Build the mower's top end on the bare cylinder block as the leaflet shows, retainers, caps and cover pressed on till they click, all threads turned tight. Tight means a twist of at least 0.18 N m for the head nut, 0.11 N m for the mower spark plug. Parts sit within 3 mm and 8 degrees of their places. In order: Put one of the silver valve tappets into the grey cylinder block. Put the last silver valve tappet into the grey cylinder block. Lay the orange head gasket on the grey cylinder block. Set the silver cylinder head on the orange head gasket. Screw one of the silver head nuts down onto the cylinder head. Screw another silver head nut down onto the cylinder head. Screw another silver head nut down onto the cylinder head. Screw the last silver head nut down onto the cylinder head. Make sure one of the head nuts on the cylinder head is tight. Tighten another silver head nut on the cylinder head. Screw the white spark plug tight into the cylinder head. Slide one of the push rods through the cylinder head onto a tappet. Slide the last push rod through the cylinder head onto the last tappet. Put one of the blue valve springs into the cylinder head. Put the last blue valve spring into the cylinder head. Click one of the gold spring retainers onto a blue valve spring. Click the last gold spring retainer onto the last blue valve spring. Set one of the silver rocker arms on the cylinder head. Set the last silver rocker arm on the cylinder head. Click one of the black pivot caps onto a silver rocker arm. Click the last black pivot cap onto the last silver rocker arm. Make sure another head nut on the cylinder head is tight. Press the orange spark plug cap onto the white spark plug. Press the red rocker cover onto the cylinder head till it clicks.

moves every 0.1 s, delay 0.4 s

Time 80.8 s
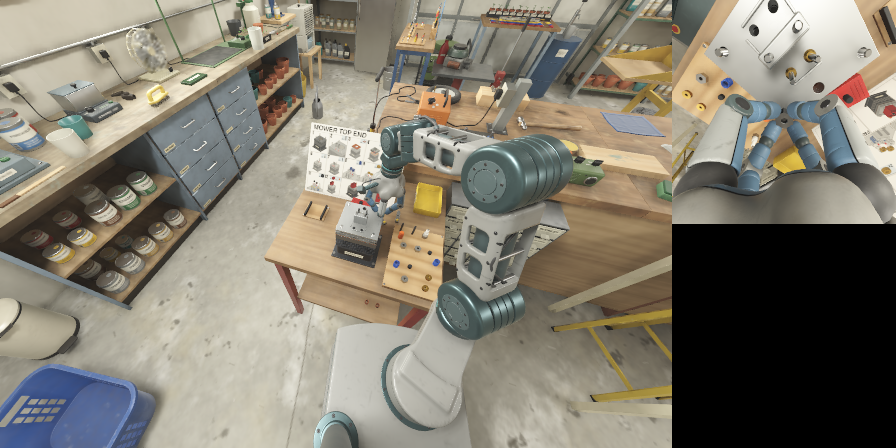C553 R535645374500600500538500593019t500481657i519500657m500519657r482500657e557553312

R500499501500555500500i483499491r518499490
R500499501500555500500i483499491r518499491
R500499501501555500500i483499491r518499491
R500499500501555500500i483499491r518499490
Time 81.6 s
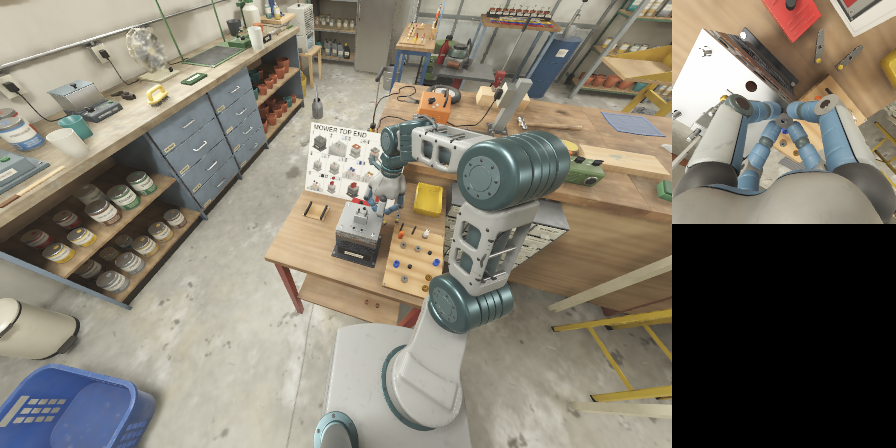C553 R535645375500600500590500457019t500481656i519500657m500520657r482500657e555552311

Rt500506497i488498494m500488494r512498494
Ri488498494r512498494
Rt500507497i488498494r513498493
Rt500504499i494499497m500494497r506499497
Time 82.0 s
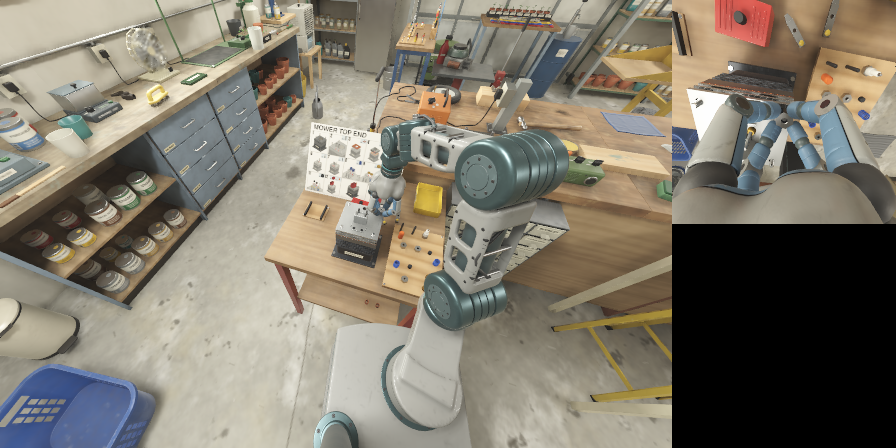C553 R535645374500600500559500419019t500481656i519500657m500520657r482500657e554551311

Rt500500501i499500500m500499500r500500501
Rt500498500i502500500m500502500r498500500
Rt500496500i504500500m500504500r496500500
Rt500496499
hold
Rt500498500i502500500r497500500
Ri502500500m500501500
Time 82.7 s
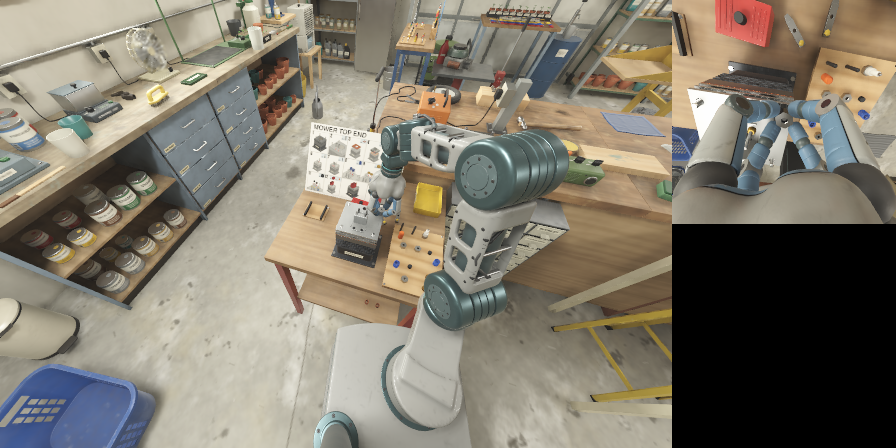C553 R535644375500600500559500419024t500479657i521500657m500522658r480500658e554551311

R500499500500488500500r498500500
R500497500500466500500m500501500e506502500
R500495500500451500500r499500500
R501495500500446500500
R500496500500445500500
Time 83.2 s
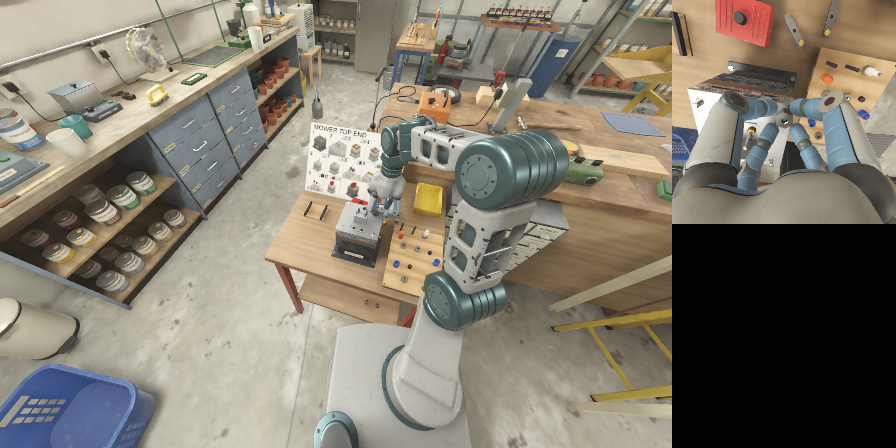C553 R535644375500600500559500419030t500475657i524500657m500524657r476500658e554551311

R499498500500445500500
R501499500500445500500
R500500500500445500500
R500500500500445500500
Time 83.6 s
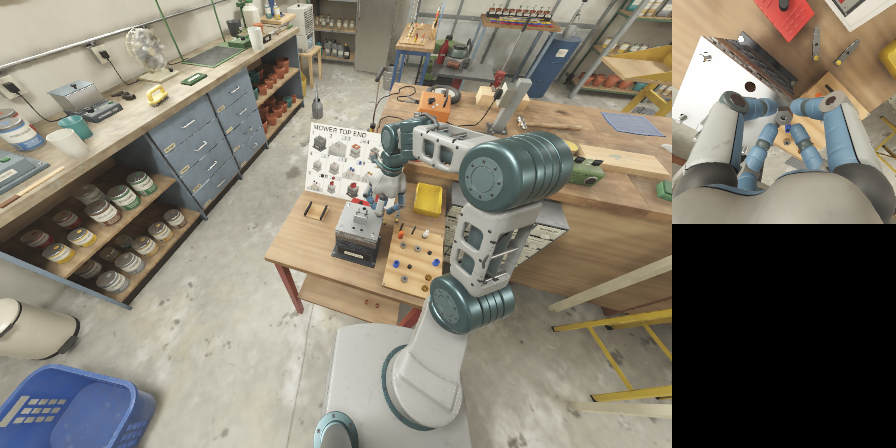C553 R535643375500600500595500469031t500475657i525500657m500525657r475500658e556552311

R500500500500446500500
R500500500500446500500
R500500500500445500500
R500500500500445500500
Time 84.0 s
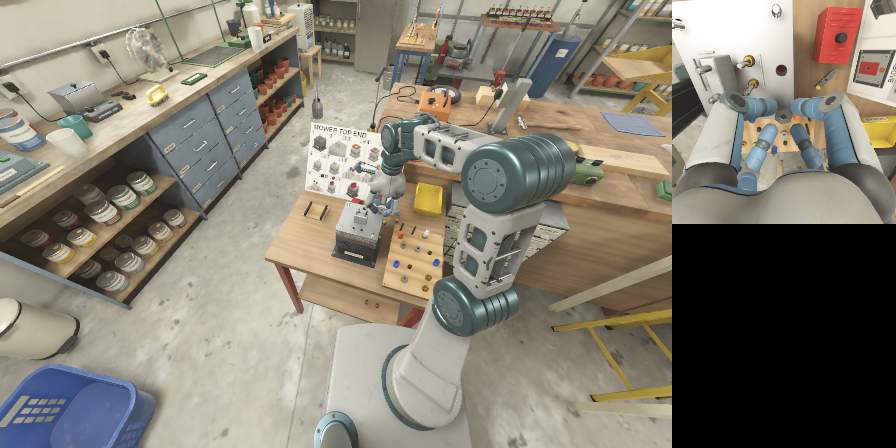C553 R535642375500600500587500549031t500475657i525500657m500525657r475500658e557552310

R500500500500445500500e504504501
R500500500500445500500
R500500500500445500500
R500500500500446500500
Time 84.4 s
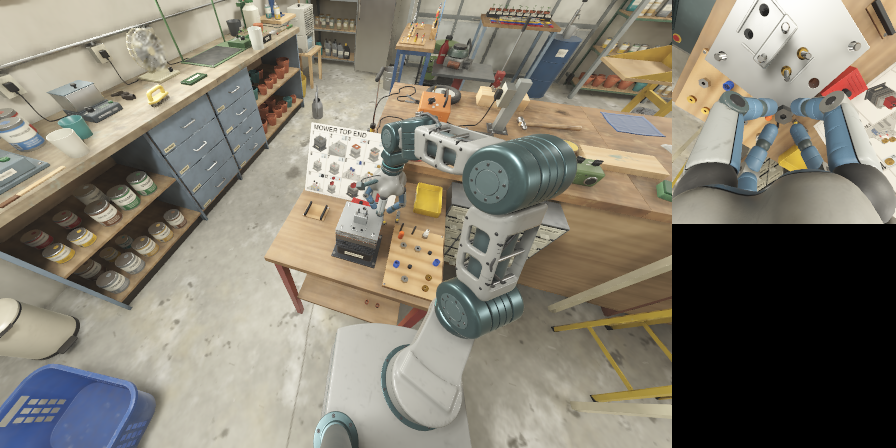C553 R535642375500600500525500597031t500475657i525500657m500525657r475500658e558553310

R500500500500446499500
R500500500500445500500
R499500500500445500500
R500500500500445500500
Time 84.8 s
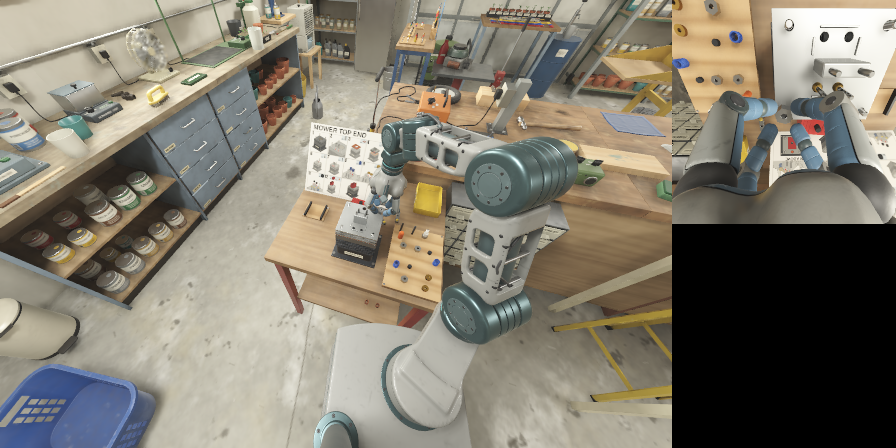C553 R534642375500600500446500584031t500475657i525500657m500525657r475500658e559554311

R501500499500445500500
R501501500500445500500
R500503500500446500500
R499504500500446500500
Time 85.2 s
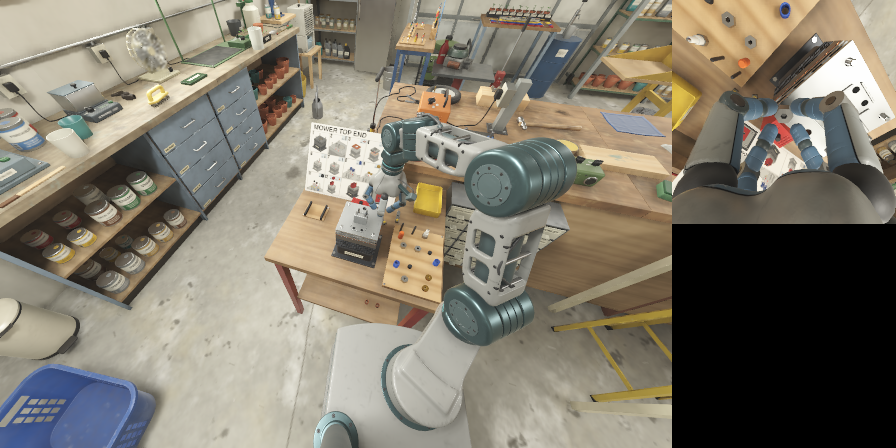C553 R535642375500600500402500519031t500475657i525500657m500525657r475500658e559555311

R499505500501445500500
R500504500501457500500t500504500i496500500m500495500r505500500e502505500
R501502500500479500500
Rt500504500i496500500m500495500r505500500
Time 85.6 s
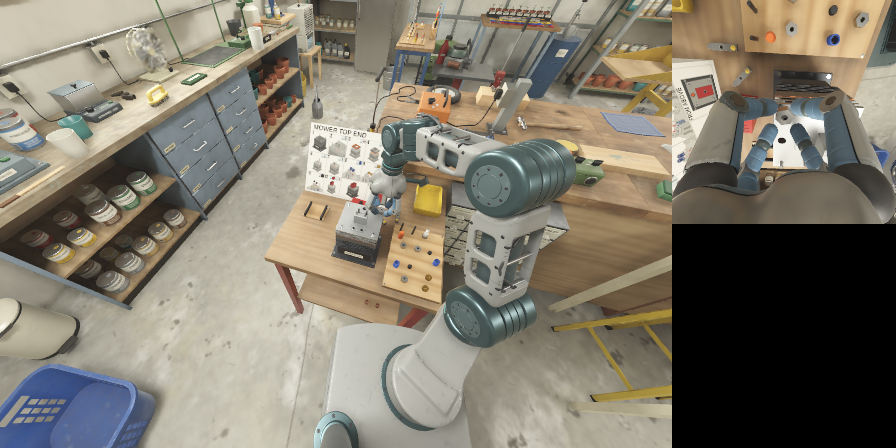C553 R535643375500600499418499442031t500475657i525500657m500525657r475500658e560555311

Rt500504500i496500500m500495500r505500500
Rt500504501i496500501m500499500r505500500
Rt500499500i501500500r506500500
Rt500513493i480500489m500478488r521500488
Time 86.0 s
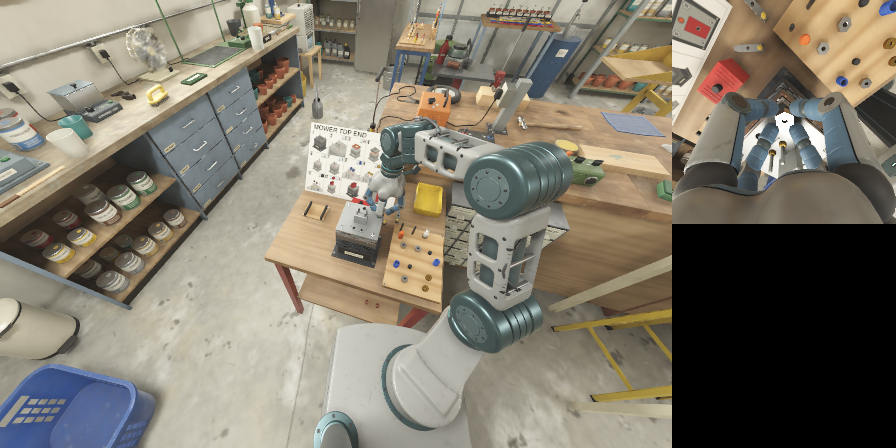C553 R535644375500600500465500406025t500478657i523500657m500522658r478500658e560556311

Rt500525483i462500472m500459471r538500471
Rt500526483i461500471m500459470r538500470
Rt500524485i462500472m500461471
R500499500500512500500
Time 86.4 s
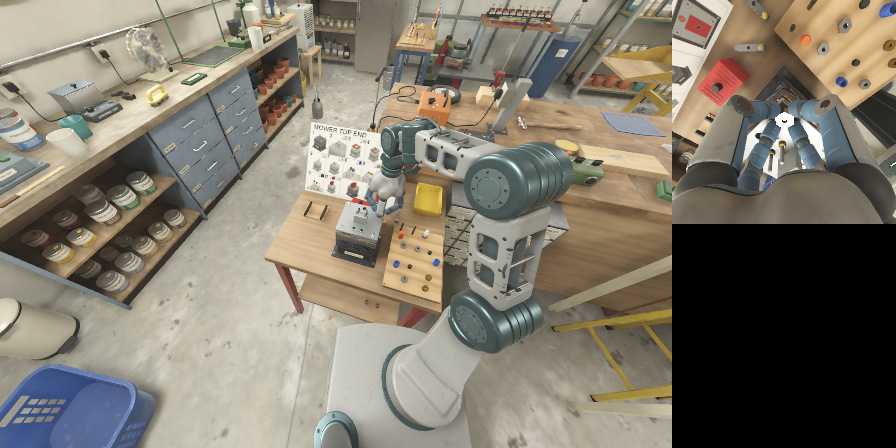C553 R535644375500600500465500406022t500480658i521500658m500522658r481500659e560556311

R500499499500533500500
R500499499500548500500
R500499499500553499500t500527482i458500467m500457466r541500466
R500499499500554499500t500530479i455500461m500453460r545500460
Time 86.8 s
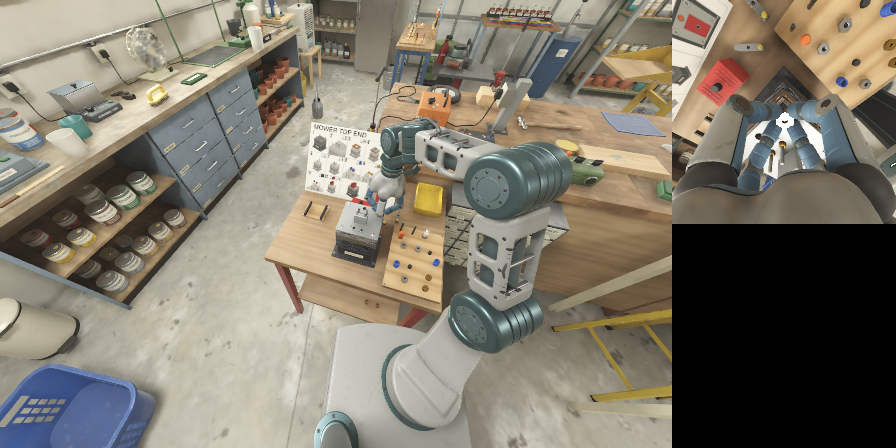C553 R535645375500600500465500406017t500483656i519500656m500519657r483500657e560556311

R500499499500554500500t500532476i452500456m500450454r548500454
R500499499500553500500
R499499500500553500500
R499499500500554499500
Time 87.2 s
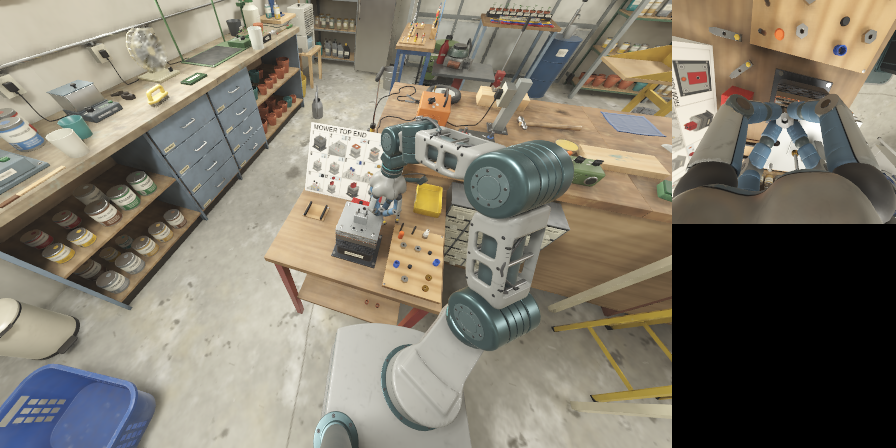C553 R535645375500600500417500444017t500483656i519500656m500519657r483500657e560556311

R499499500500554500500
R499499500500554500500e501501500
R499499500500553500500
R499499500500553500500
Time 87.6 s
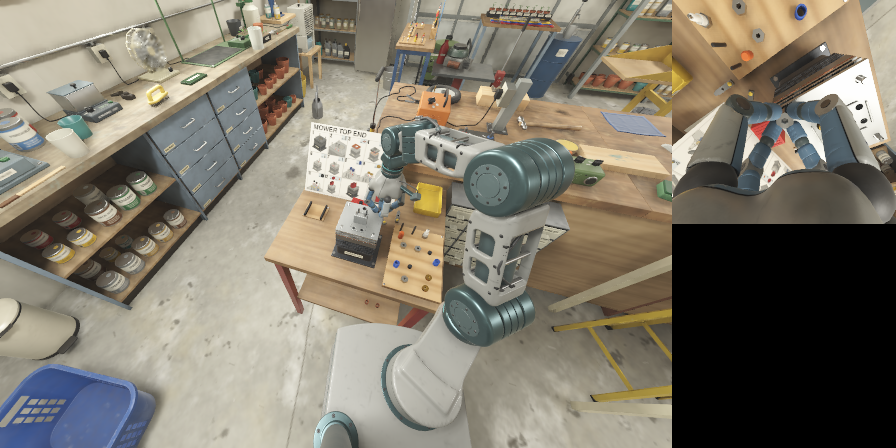C553 R535645375500600500402500520016t500483655i519500656m500518657r484500657e559555311

R499499500500554500500
R499499501500554500500
R499499501500554500500
R499499501500549500500
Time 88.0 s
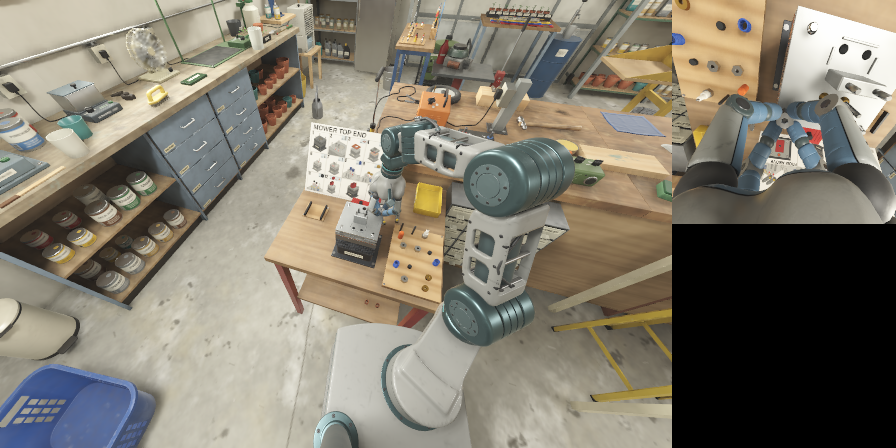C553 R535645375500600500446500584016t500483655i519500656m500518657r484500657e559555311

R499499501500540501500
R499499501500533501500
R499499501500531500500
R499499501500531500500
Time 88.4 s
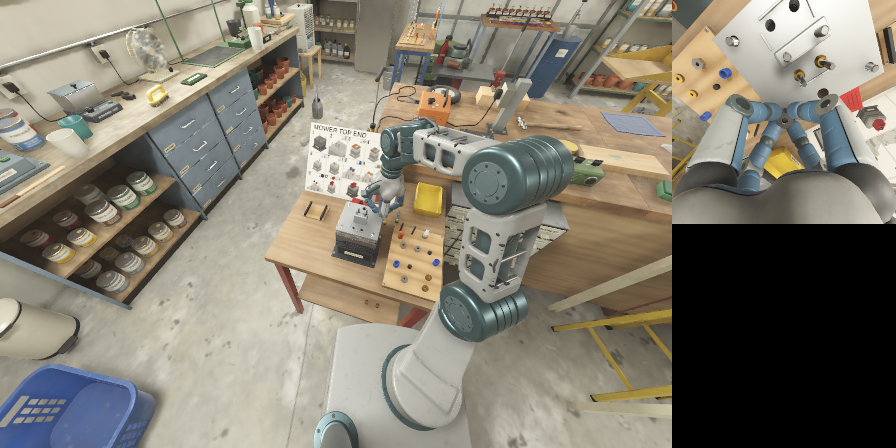C553 R535645374500600500522500597016t500483655i519500656m500518657r483500657e558554311

R500499501500531500500
R500499501500530501500
R500499501500530501500
R500499501500531500500
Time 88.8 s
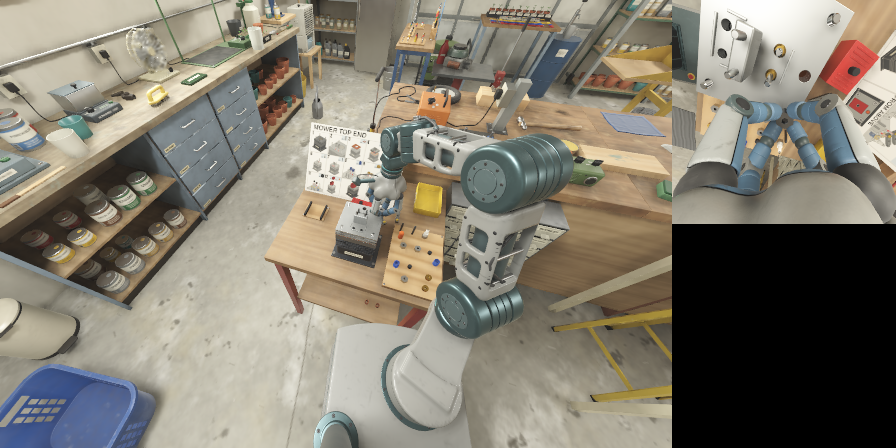C553 R535645374500600500569500572016t500483655i518500656m500518657r483500657e557553311

R500499501500531500500e501501500
R500499501500531500500
R500498501501531500500
R500499501501532500500
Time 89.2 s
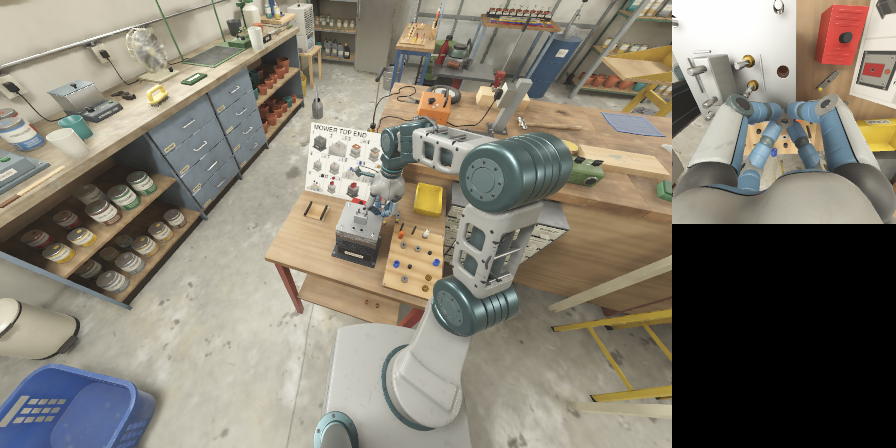C553 R535645374500600500594500535016t500483655i518500656m500519657r484500657e556553311

R500499501500532501500t500531477i452501456m501451454r548501453
R500499501500525501500
R500498501500513500500
hold
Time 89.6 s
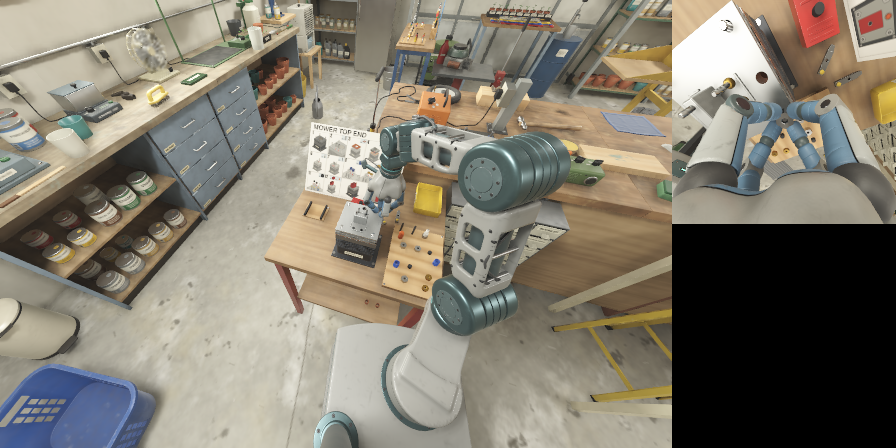C553 R535645374501600500600499490017t500483655i518500656m500519657r483500657e556552311

R500500500500499500500i452501456m501450455r547501455
hold
Rt500532478i452501456m501450455r547501455
Ri452501456m501450454r547501454
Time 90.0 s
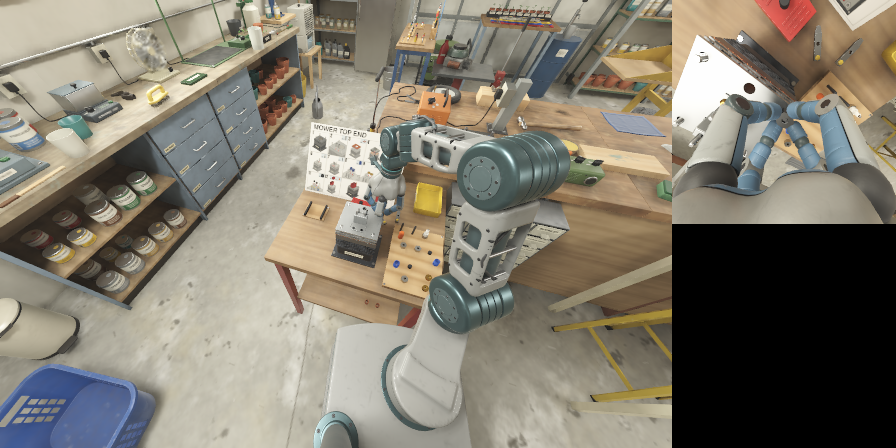C553 R534645374500600499591499459017t500483656i519500656m500519657r484500657e555552311

hold
Rt500525484i460501469m501459468r539501468
Rt500509496i485500492m500484492r515500492
Rt500499500i501500500m500501500r499500500
Rt500497500i503500500m500503500r497500500
Rt500497500i503500500m500503500r497500500
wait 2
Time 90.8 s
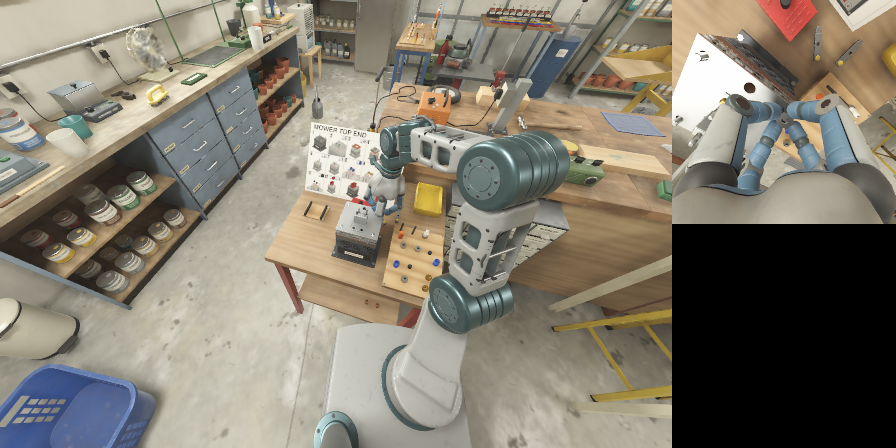C553 R534645374501600500592499461018t500482656i519500656m500519657r484500657e555552311

hold
Rt500499500i501500500m500501500r496500500
Rt500498501m500502500
Rt500497501i502500500r496500500
Ri501500501
Ri501500501
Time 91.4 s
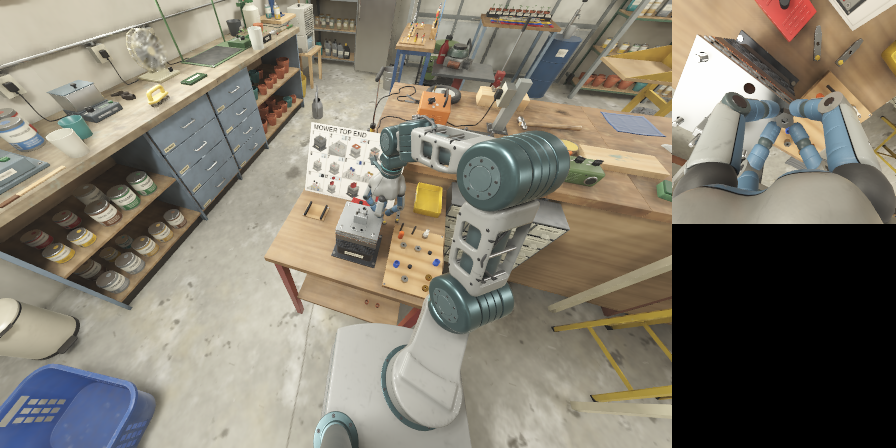C553 R535645374500600499592499460026t500479656i523500657m500523657r480500657e555552311

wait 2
R500490500500499500500t500499500i501500500r499500500
R501481498500495500500m500501500
R505479489500482500500
R510483480500468500500t500499501i501500500r499500501
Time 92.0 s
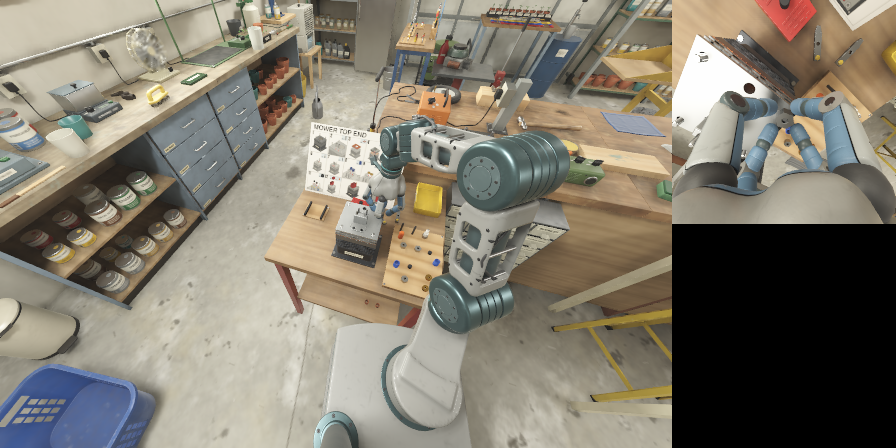C553 R535645374500600499592499460030t500476657i525500658m500525658r476500657e555552311

R513496472500459500500t500499500m500501500r499500500
R514510469500455500500t500499500
R514518470499454500500
R514520472499453501500t500499500i501500500m500501500r499500500
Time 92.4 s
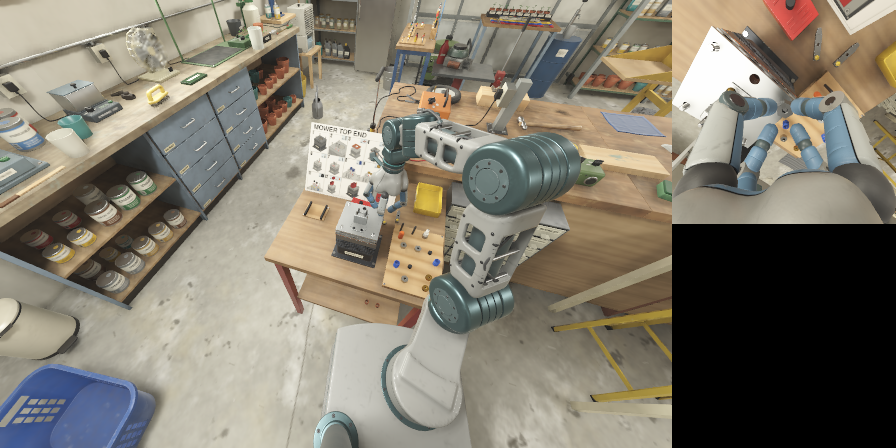C553 R535639372500600500596499471032t500475657i526500658m500526658r475500657e557551308

R513521473499453501500
R512521474500453500500t500499500i501500500m500501500r498500500
R511521476500453500500r499500500
R511522476500453500500t500499500i501500500m500501500r499500500
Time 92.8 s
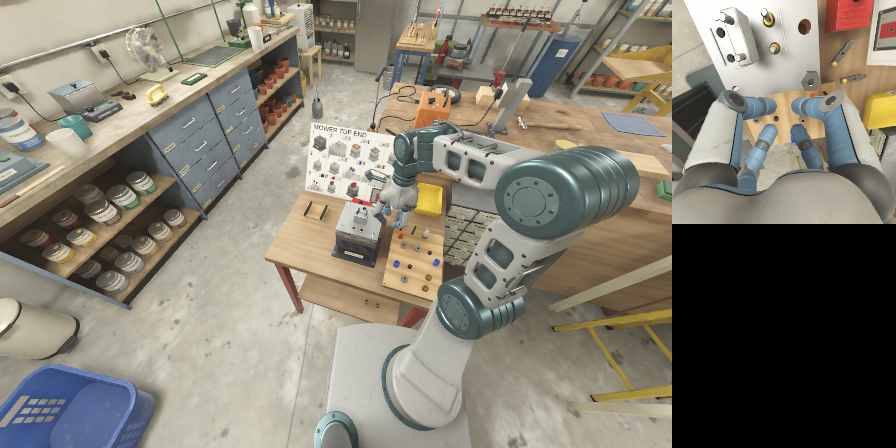C553 R541641360501600500594499534034t500474657i526500658m500526658r474500657e563549297

R512522476500453500500
R512523475499453500500t500499500i501500500m500501500r499500500
R512525474499453500500
R512526474500454500500t500499500i501500500m500501500r499500500e508503494
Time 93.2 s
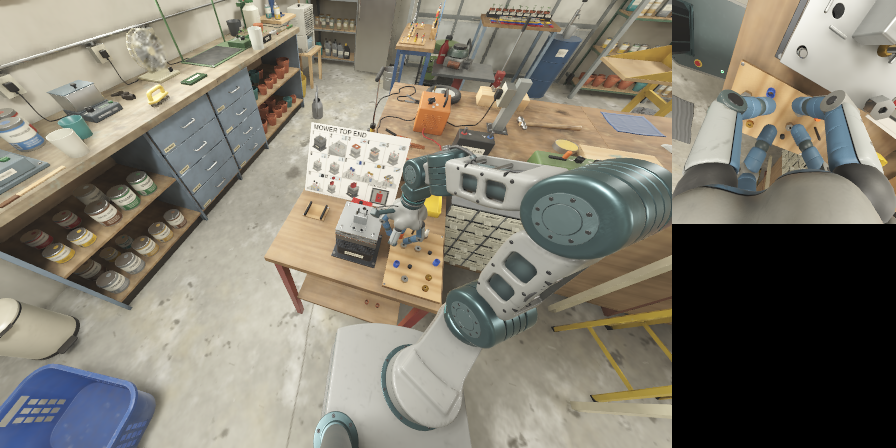C553 R546650349500600500550500587036t500473657i527500658m500527658r472500657e568548291

R512526475500458500500e508506495
R510526477500464500500e504506498
R505523487500477500500
R502519496500489500500
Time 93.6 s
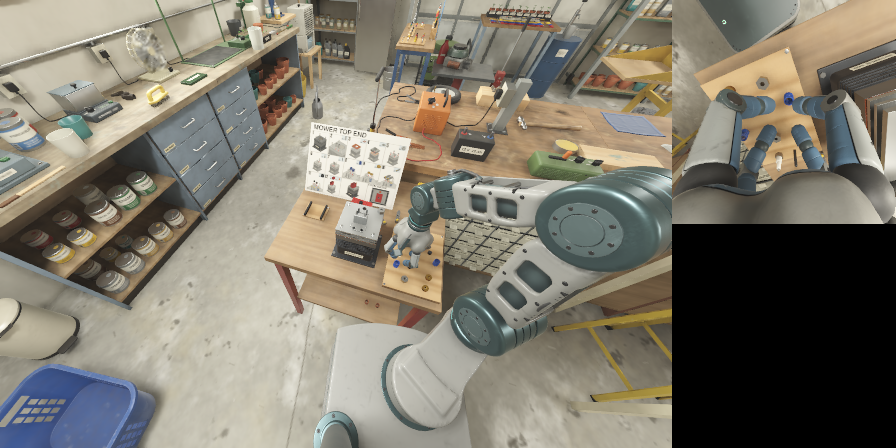C553 R551661338500600500482500598038t500472657i528500658m500528658r472500657e570548287

R501511499
hold
R500500500
R500500500500500500500
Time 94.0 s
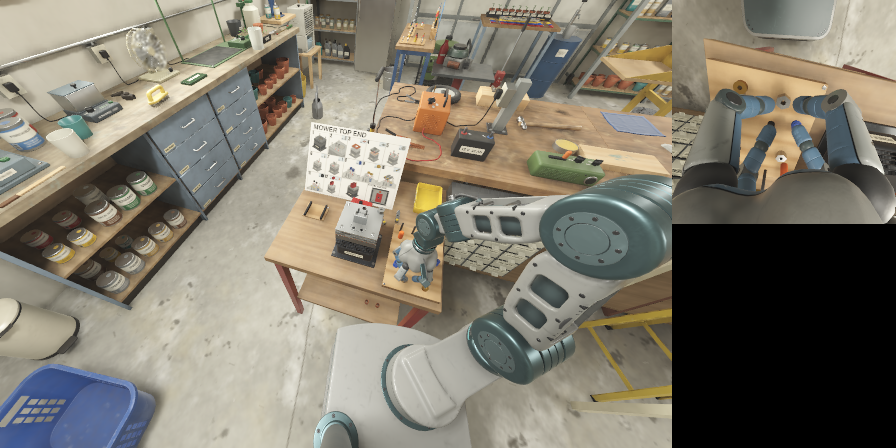C553 R555672329500600500436500577039t500471657i529500658m500529658r471500657e572551287

R500501500t500501500i498500499m500498499r501500500
R500506500i499500500m500499500
R500512500i499500500r501500500
R500515500t500503499i494500498m500494498r505500498
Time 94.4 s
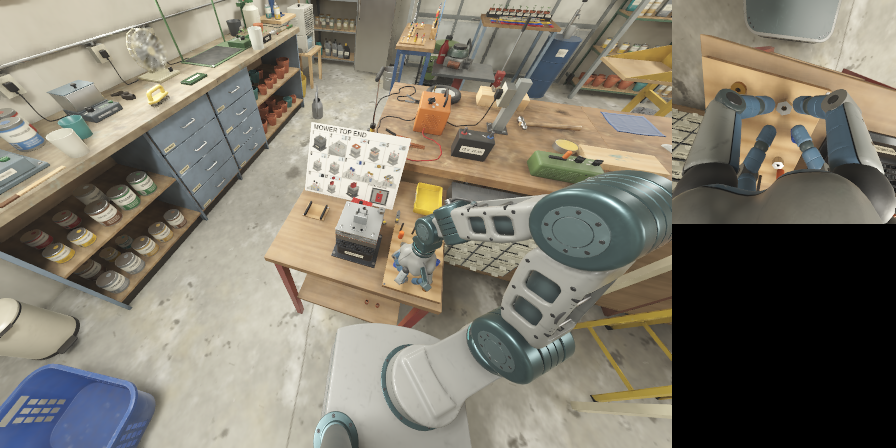C553 R555675329500600500434500575039t500471657i529500658m500529658r471500657e571551289

R500515500t500503500i498500500m500498500r503500500
R500512500t500503499i494500498m500495498r505500498
R500508500t500499501i501500501m500501501r498500501
R500504500t500504499i494500498m500494498r505500498
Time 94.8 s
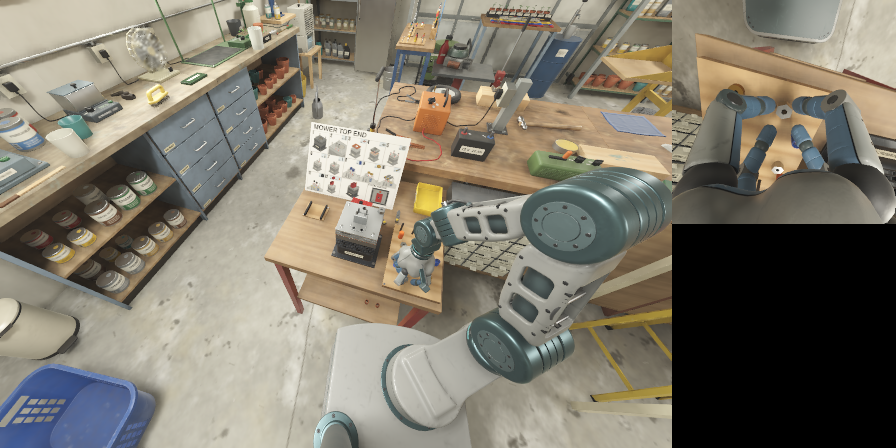C553 R555678329500600500434500575037t500472657i528500658m500528658r472500657e570552292

Rt500499501i502500501m500502501r498500501
Rt500500501m500502501r499500501
Rt500504500i498500501m500498501r501500501
Rt500505500r503500501
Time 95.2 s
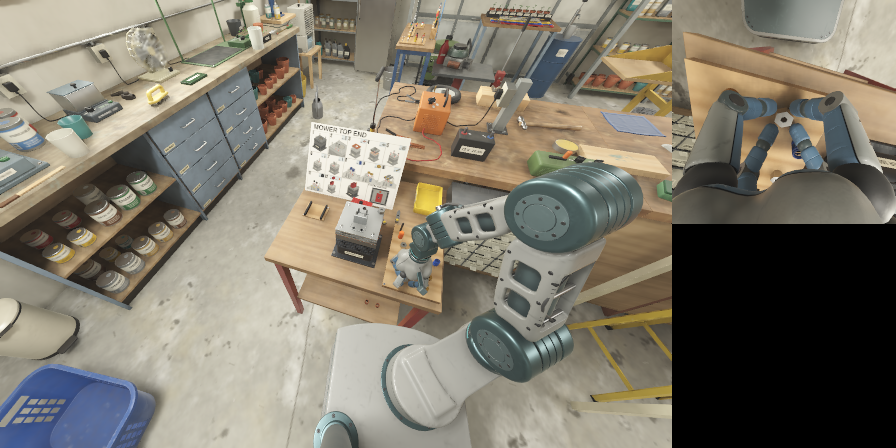C553 R555683329500600500434500575031t500474657i524500657m500524657r475500656e568554297

Rt500506499i496500500r504500500
Rt500505500i495500500m500496500r504500500
Rt500505500i499500500m500496500r499500500
Rt500499500i501500500m500498500
Rt500504498i493500497m500494497r508500497
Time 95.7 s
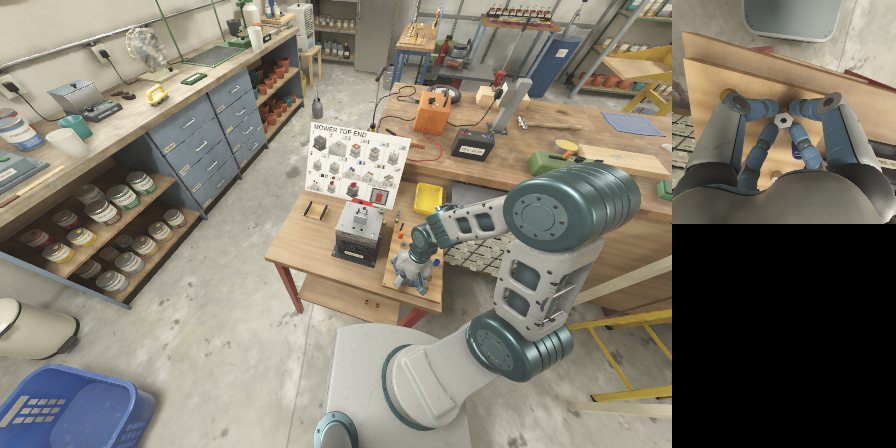C553 R555683329500600500434500575025t500478657i522500657m500522657r477500657e568554297

Rt500508495i485500493m500487493r515500494
Rt500512494i481500490m500482490r519500491
hold
hold
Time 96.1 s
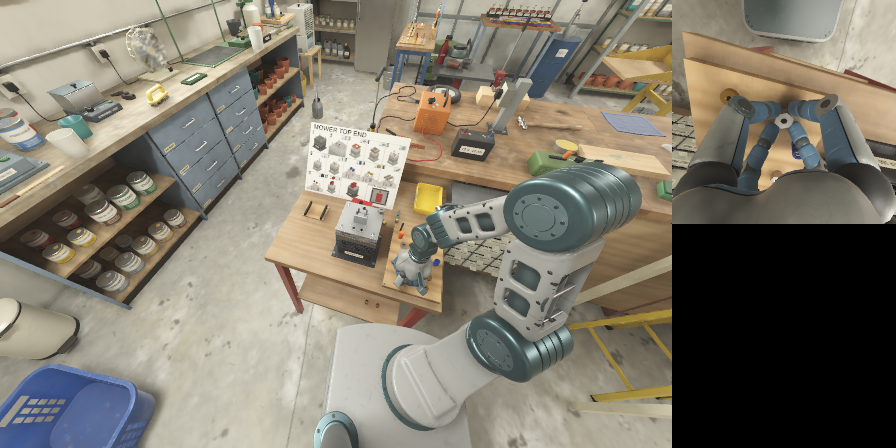C553 R555683329500600500434500575020t500481658i521500658m500520658r477500658e568554297

R500489500500497500500i483500491
R499477500500492500500e510492477
R498463502500483500500e513493464
R496451505500474500500
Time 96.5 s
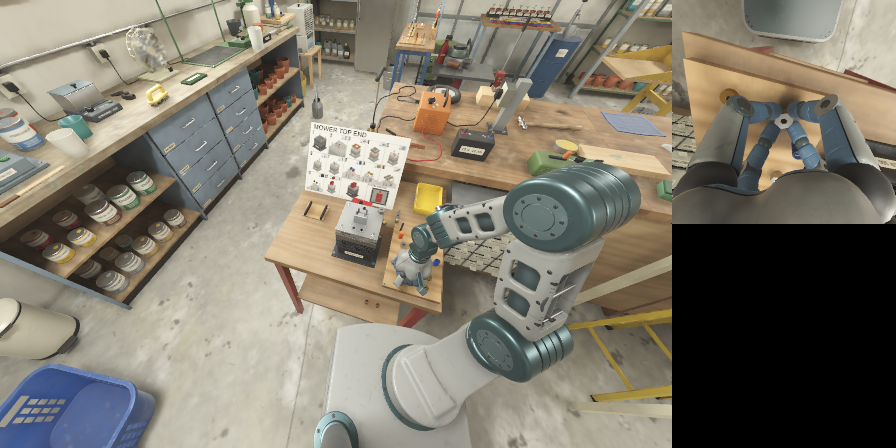C553 R555683329500600500434500575017t500482657i519500657m500519657r479500657e568554297

R492443509500465500500
R486442516499459500500
R480444523499456500500
R476448528500454500500
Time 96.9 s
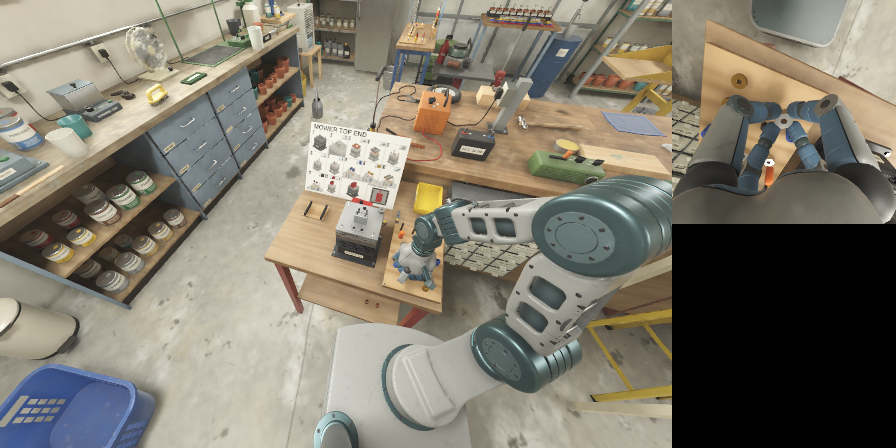C553 R555671330500600500421500562017t500482657i519500657m500519657r480500657e571552288

R471454534500452500500
R466460538499451499500
R462467542500450499500
R460473545500451500500
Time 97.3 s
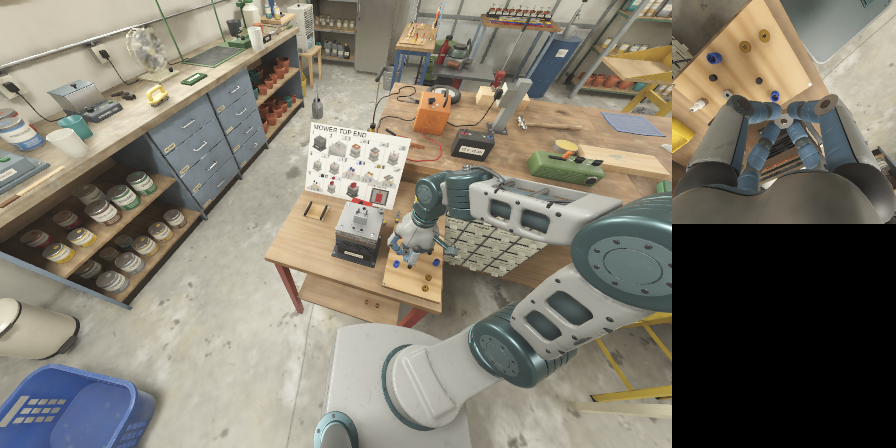C553 R548647337500600500400500506017t500482657i519500657m500519657r480500657e575549278

R459480547500452500500
R458487548500453500500
R456497549501454500500
R457507547501457500500
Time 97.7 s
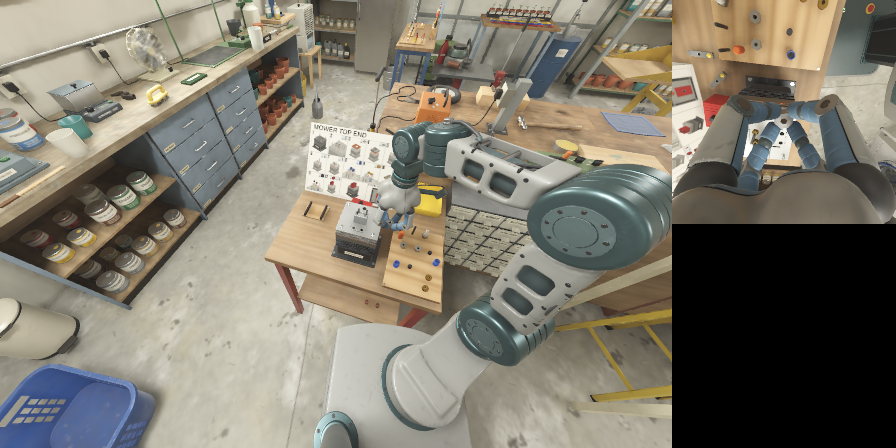C553 R534630353500600500421500438017t500482657i519500657m500519657r480500657e569549289

R465522539501463500500e469523539
R475532528501470501500
R487531515501481501500
R495525506501490500500
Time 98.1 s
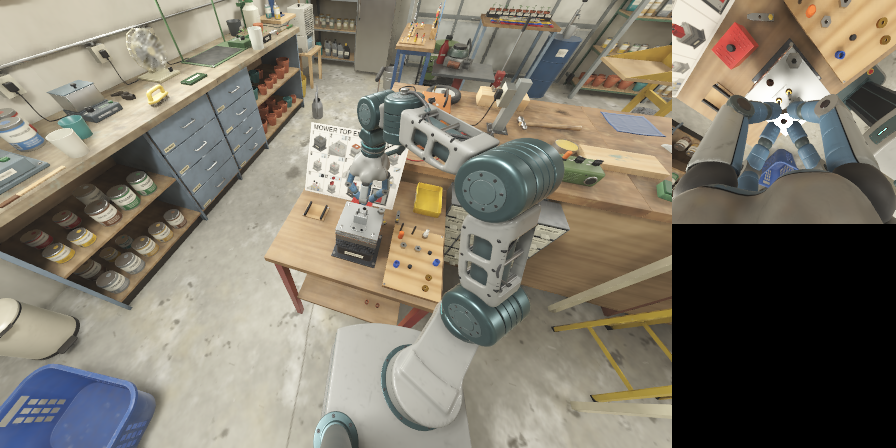C553 R517626373500600499478500402017t500482657i519500657m500519657r480500657e555554309

R499515501
hold
R500500500
hold
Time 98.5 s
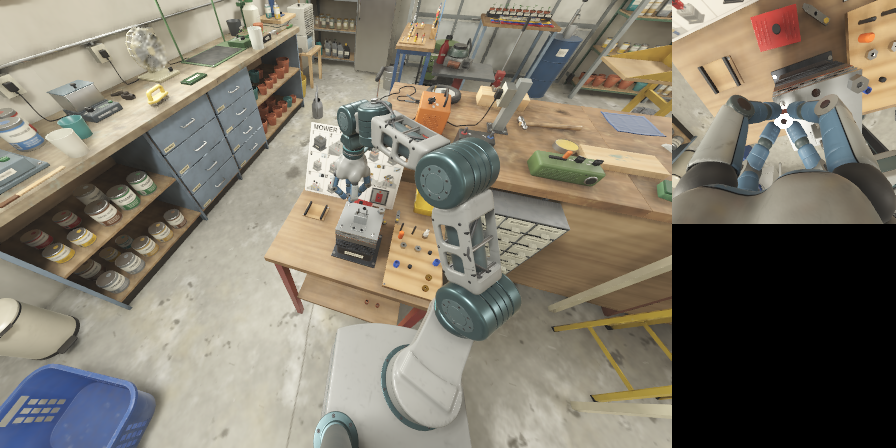C553 R508637383500600499515499401017t500482657i519500657m500519657r480500657e545562322

hold
hold
R500501500
R500503500i484500492
R501504500
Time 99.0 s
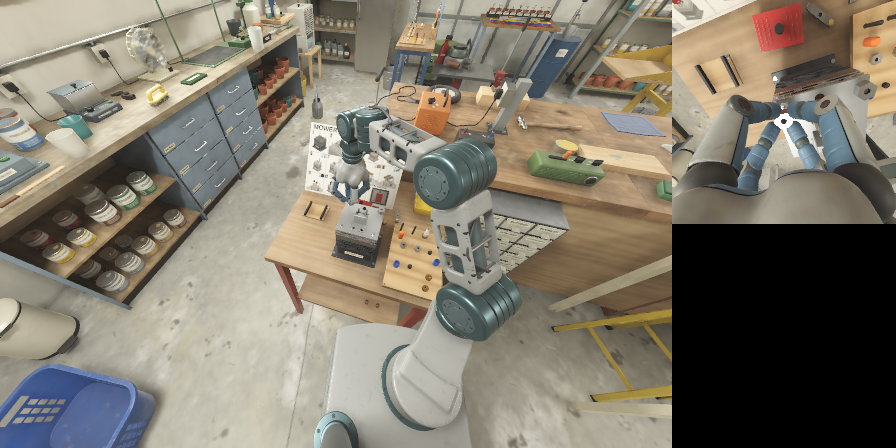C553 R508640384500600500517500401017t500482657i519500657m500519657r480500657e544563323

R501504500
R500504500
R499504500
R500504500
R500504500
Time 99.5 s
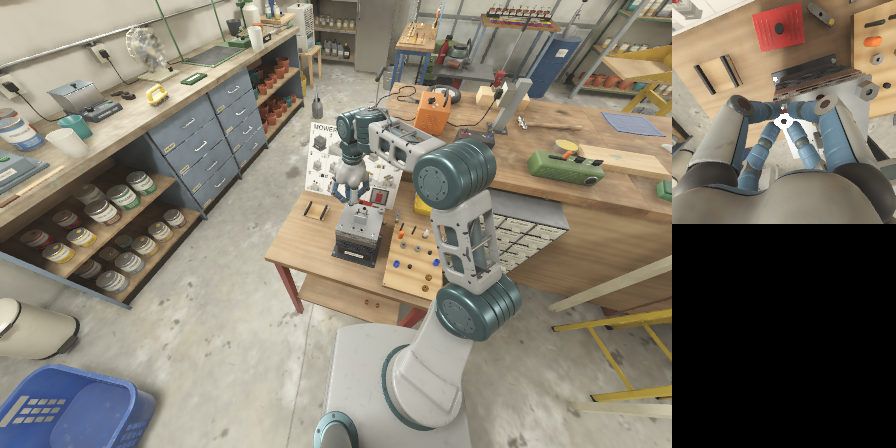C553 R508641384501600500517500401017t500482657i519500657m500519657r480500657e544563323

R500504500
R500504500
R500503500
hold
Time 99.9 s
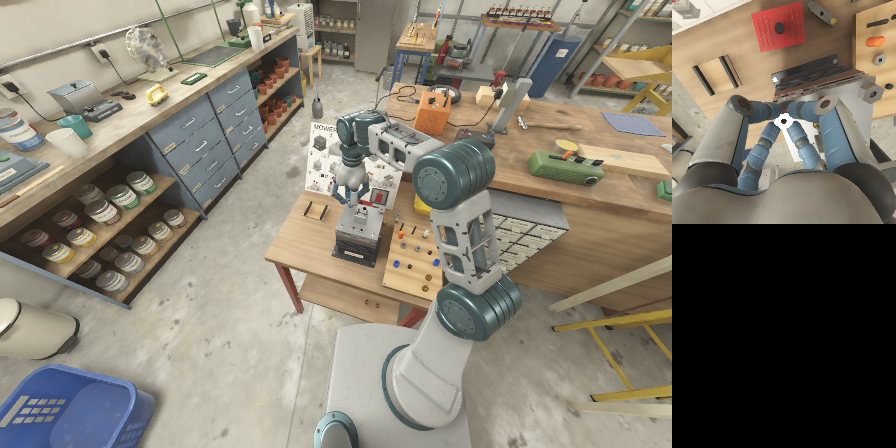C553 R508642384500600500517500401017t500482657i519500657m500519657r480500657e544563323

hold
R500502500500523500500
R500502500500548500500
R500502500500558500500
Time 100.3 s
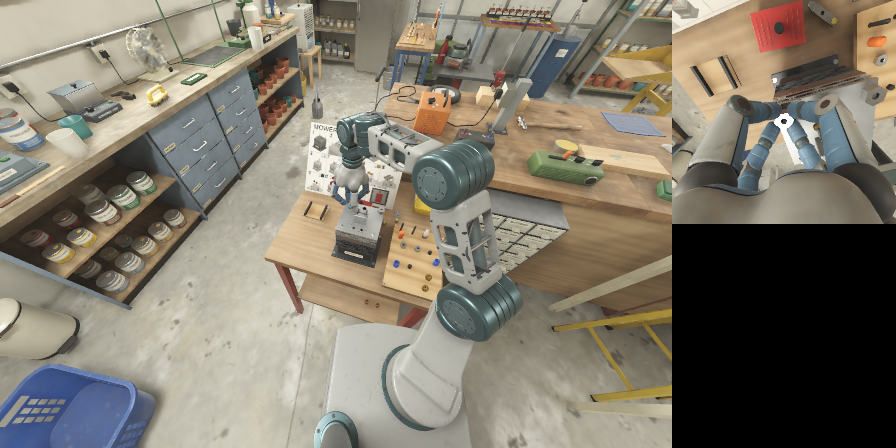C553 R508644384500600500517500401017t500483657i519500657m500519657r480500657e544564323

R500502500500559500500
R500502500500560500500
R499502500500560500500e500502500
R499502500500559500500
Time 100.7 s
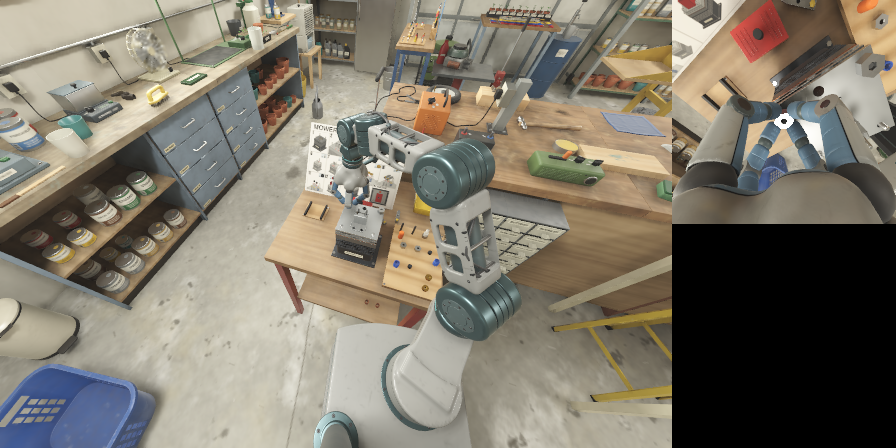C553 R508644384500600500473500404017t500483657i519500657m500519657r480500657e544563323

R499502500500559500500
R499502500499560500500
R499502500500560500500
R499502500500559500500
